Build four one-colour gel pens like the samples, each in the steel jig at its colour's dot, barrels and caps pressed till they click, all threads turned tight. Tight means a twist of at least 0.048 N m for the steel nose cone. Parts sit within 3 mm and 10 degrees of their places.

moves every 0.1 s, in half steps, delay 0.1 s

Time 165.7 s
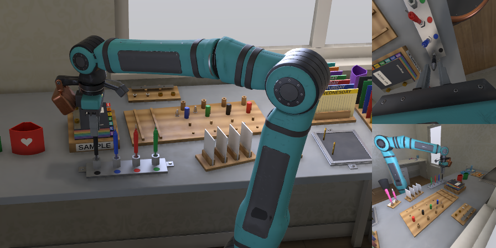C531 R443728610501600500509500400020

R502498498498358500500
R501496498498358499500
R501496498500358500500
R501498499500360500500
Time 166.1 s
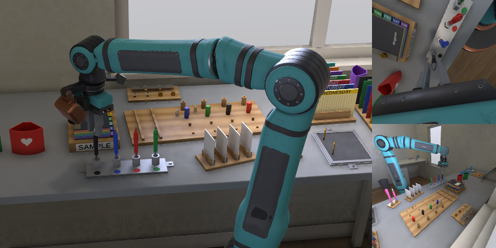C531 R443728610501600500579499439020

R501498497498360501500
R501498497498360501500
R502498498498360500500
R502498498500360500500
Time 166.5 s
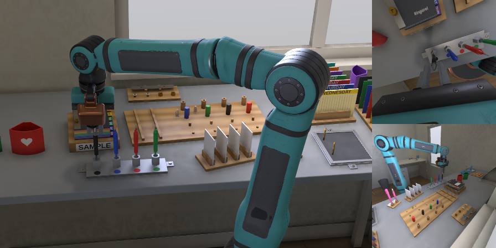C531 R443728610500600500599500517020

R501498498500384500500
R501498498500428500500
R501498498500468500500
hold
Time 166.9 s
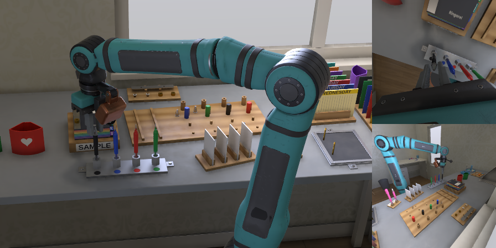C531 R443728610500600500571500570020

hold
hold
R503498497501500499480
hold
hold
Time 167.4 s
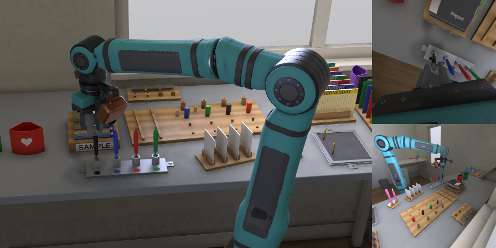C531 R443728610501600500570500571017

R500498497500500500500
R500498497500508500500
R500498497500546500500
R501498499500590500500
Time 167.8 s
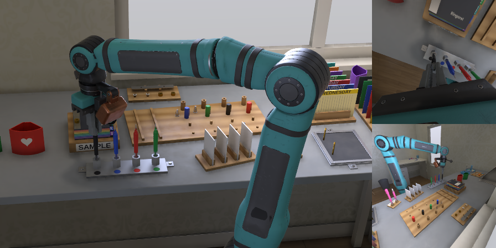C531 R443728610501600500571499571010

R501498499501622501500
R501498498502636501500
R501498498502640501500
R502498498502640500500
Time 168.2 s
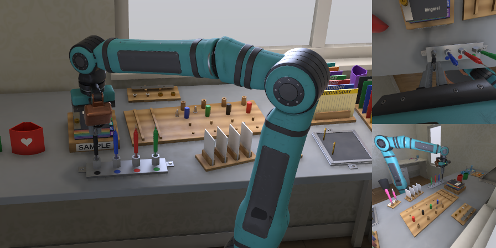C531 R443728610501600500598499518010

R502498498502640500500
R501498498502640501500
R501498497503640501500
R502498499503640500500
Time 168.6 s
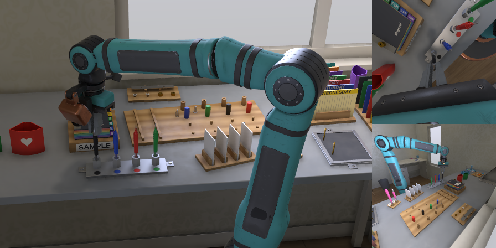C531 R443728610501600500580499440010

R501498499503642500500
R501498498502642501500
R503498497502642501500
R502498498502640500500
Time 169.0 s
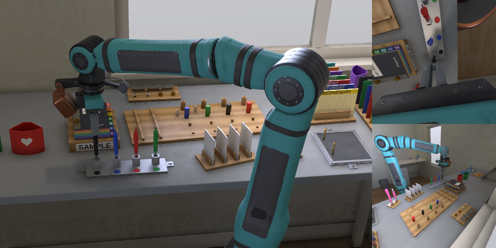C531 R443728610501600500511499401010

R502498498502640500500
R501498497504640499500
R501498497503640498500
R502498499504640499500
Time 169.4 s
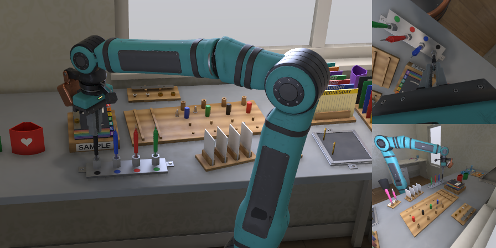C531 R443728610501600499434500425010

R501498498503642500500
R501498498503642499500
R502498499502642499500
R502498498502640500500
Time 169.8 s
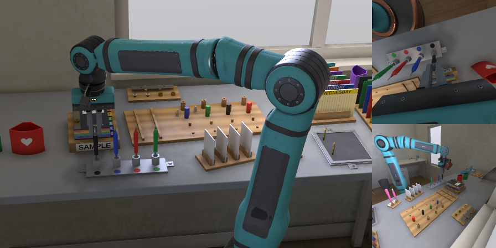C531 R443728610501600500400501497010

R502498498502640500500
R501498497502640499500
R501498497502640499500
R501498499501642499500
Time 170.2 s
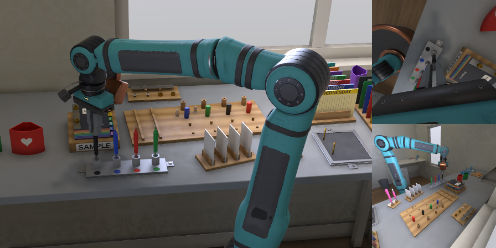C531 R443728610501600500430500571010

R501498498500642500500
R503498499502634501510
R502498498502594500500
R502498498502550500500
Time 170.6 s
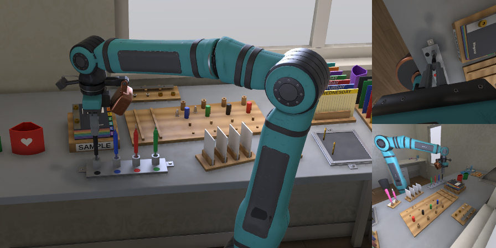C531 R443728610501600500504500600018

R502496498500518500500
R501496498500496500500
R501498498500454500500
R501498498500410500500
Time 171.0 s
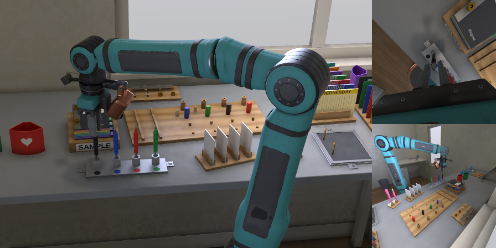C531 R443728610501600500526500596020

R502498498498378500500
R502498498498364500500
R500498498498360500500
R501498498500360500500
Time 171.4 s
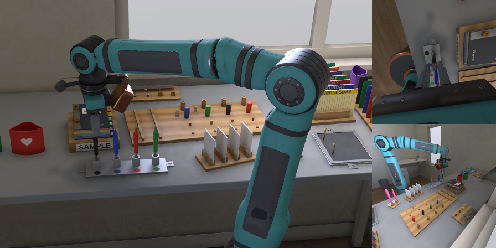C531 R443728610501600500466501594020

R501498498500360500500
R503498497500360500500
R502498496498358501500
R501498497498358501500
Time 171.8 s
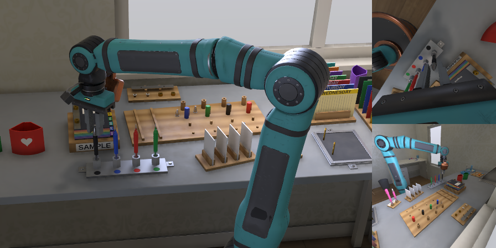C531 R443728610501600500408501539020

R502496498498358500500
R502496498500360502500
R502498498500360502500
R501498498499360502500
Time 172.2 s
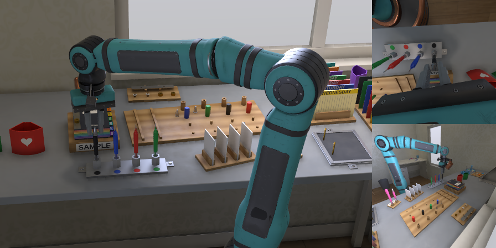C531 R443728610501600500409501459020

R501498498500360500500
R501498499500360500500
R501498497498360501500
R501498497498358501500
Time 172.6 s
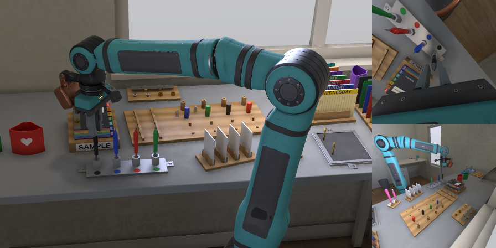C531 R443728610501600500468501405020

R502498498498358500500
R502498498498358500500
R502496499498360499500
R501496498500360500500
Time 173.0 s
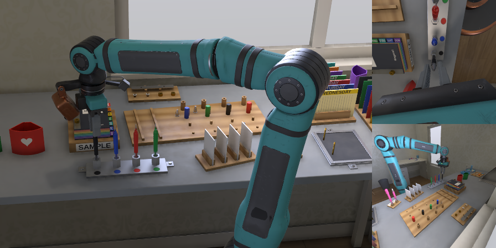C531 R443728610501600500548500412020

R501498498500360500500
R500498497500360500500
R501498497497360499500
R501498498498360500500
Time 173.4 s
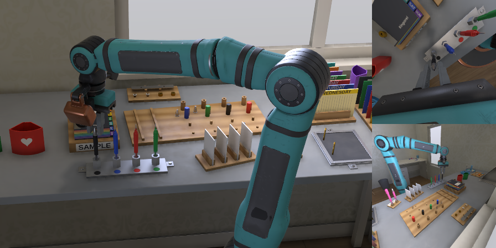C531 R443728610501600500597499476020

R502498498498358500500
R502498498500366500500
R501498498500404500500
hold
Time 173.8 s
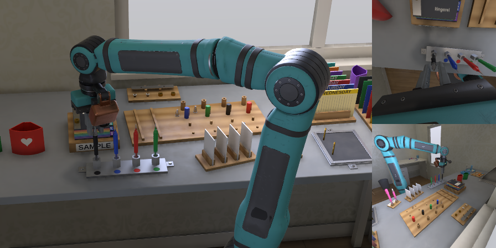C531 R443728610501600500584500554020

hold
hold
hold
hold
R501498499500500500480
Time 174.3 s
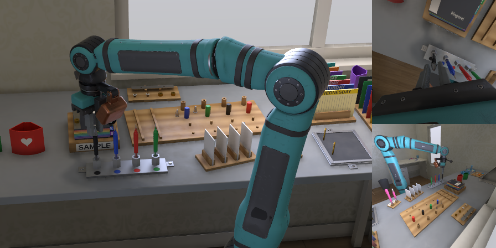C531 R443728610501600500570500571020

hold
hold
hold
R503498497500524500500
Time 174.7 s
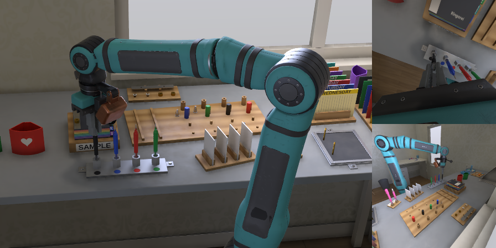C531 R443728610501600500570500571010

R503498497501568499500
R503498497503608500500
R501498498503630500500
R501498498502638501500
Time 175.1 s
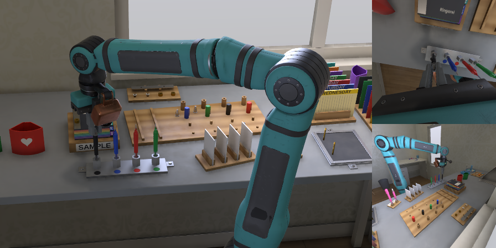C531 R443728610501600500584499554010

R501498498502640501500
R502498498502642500500
R502498498502640500500
R501498497502640499500
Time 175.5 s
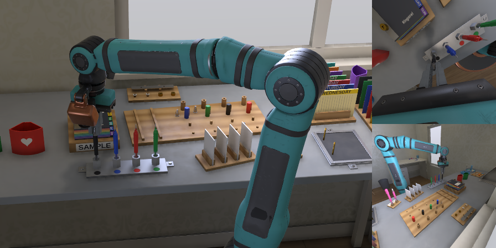C531 R443728610501600500595499468010

R501498497503640501500
R501498499503642500500
R502498497503642500500
R503498499502642501500
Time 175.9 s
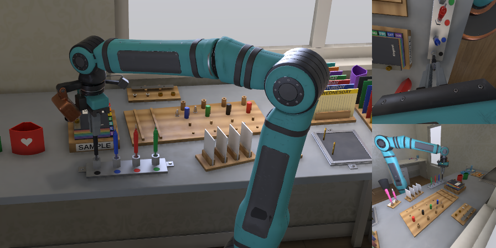C531 R443728610501600500541499409010

R502498498502640500500
R502498498502640500500
R502498498502640500500
R501498497504640498500
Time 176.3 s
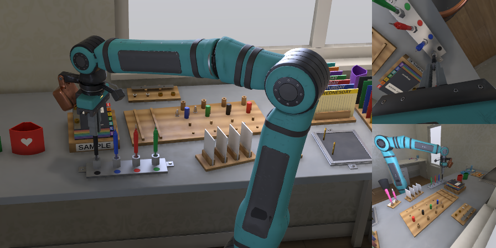C531 R443728610501600499460499408010

R502498499503642498500
R501498499501642499500
R501498498503642499500
R503498499503640499500
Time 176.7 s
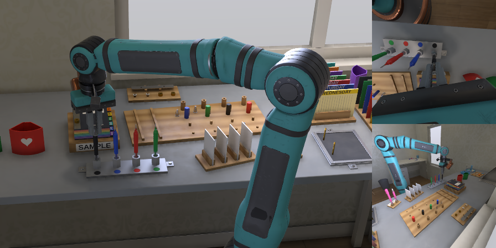C531 R443729610501600499406500467010

R502498498502640498500
R502498498502640500500
R501498498502640499500
R503498496502640499500
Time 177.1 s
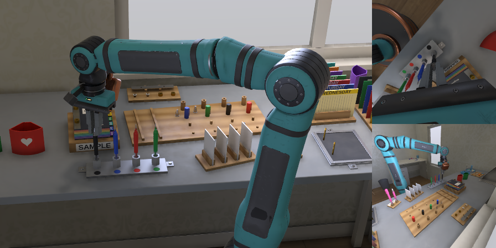C531 R443729610500600500412500547010

R503498497502642499500
R502498497501642498500
R501498498501642498500
R501498498500616500510
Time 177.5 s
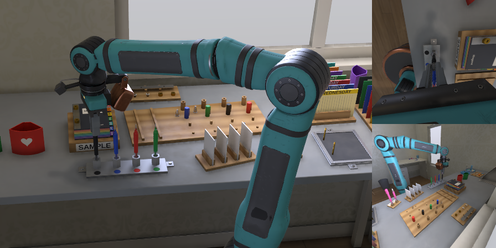C531 R443729610501600500475500597010

R500498498500572500500
hold
hold
R501496498500476500500
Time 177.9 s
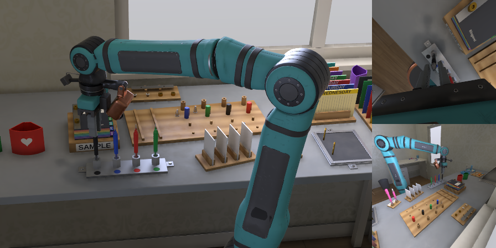C531 R443729610501600500526500597020

R501496498500432500500
R501498498500392500500
R502498498500368500500
R502498498500360500500
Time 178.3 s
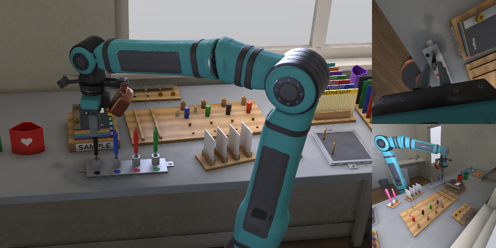C531 R443728610501600500496500600020

R502498499500360500500
R503498499500360500500
R501498498500360500500
R502498499498358501500
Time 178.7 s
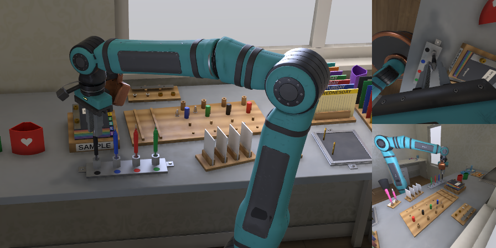C531 R443729610501600500424501566020

R501498497498358501500
R501498497498360501500
R502498498500360500500
R502496498500360500500
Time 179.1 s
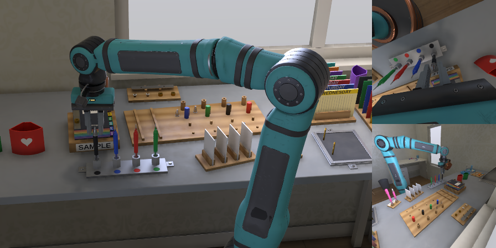C531 R443729610501600500401501489020

R503496497500358500500
R502498497497358501500
R501498499497360500500
R502498499498360501500
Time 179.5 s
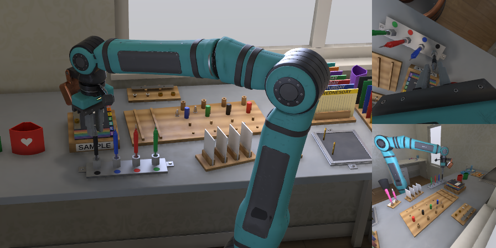C531 R443728610501600500433501426020

R501498497498360501500
R502498498500358500500
R502498498500358500500
R500498498498360500500
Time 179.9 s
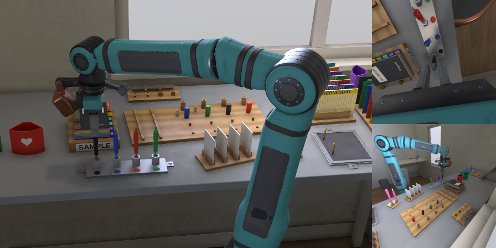C531 R443729610501600500519500402020

R501498498497360501500
R501498498497360501500
R501498499499358501500
R502496499500358500500
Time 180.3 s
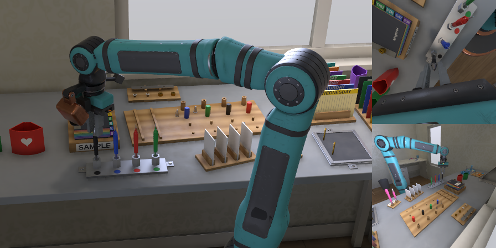C531 R443729610501600500585499447020

R501496497500360500500
R502498498500360500500
R502498498498360500500
R501498498498384499500
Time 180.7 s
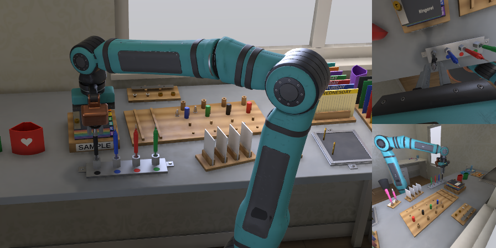C531 R443728610501600500596499527020

R501498498500428500500
hold
hold
R503498497500498500500
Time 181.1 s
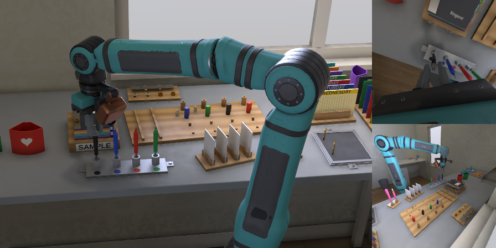C531 R443729610501600500571500571020

hold
hold
R500496497500500500495
hold
hold
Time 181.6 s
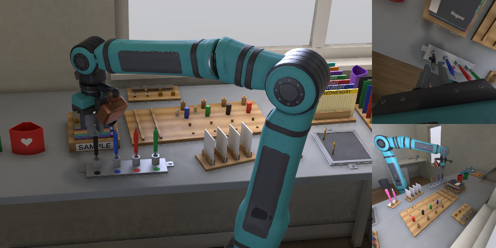C531 R443729610501600500570500572019

R501498499500500500495
hold
R501498499500500500497
hold
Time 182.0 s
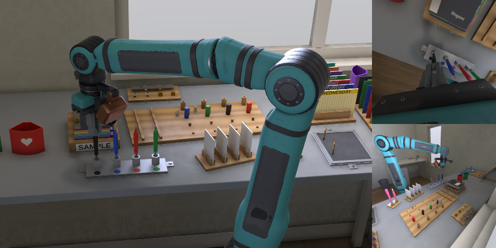C531 R443728610501600500570500572011

R501498499500500500497
R503498497501508499500
R503498497503546500500
R503498497503590500500
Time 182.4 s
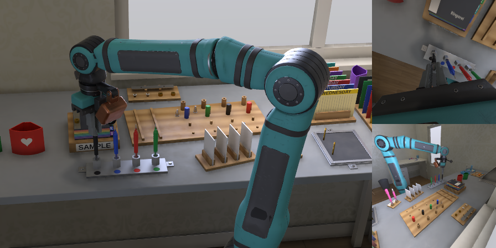C531 R443728610501600500572499570011

R501498499501622501500
R501498498500636500497
R501498498500640500500
R500498498502640500500
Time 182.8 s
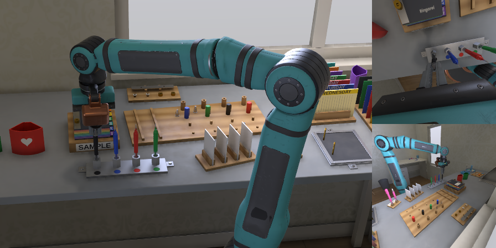C531 R443728610501600500600499509011

R502498498502640500500
R502498498502642500500
R501498497502642499500
R500498497503642500500
